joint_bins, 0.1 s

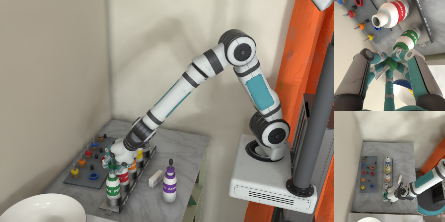R joints -28 22 116 -60 25 -10, 615 188 190, 56 -12 -82, 4 99 -12, 26, tips 0 -21 146, 20 -6 145, 12 18 146, -12 17 146, -18 -6 146. Torso joints 757. Base. Camera 139 1166 995, 23 -85 -46, -96 -28 4

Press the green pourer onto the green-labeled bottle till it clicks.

127 129 129 118 129 138 17 128 128 128 128 127 128 128 128 128 128 128 128 128 128 128 128 128 128 128
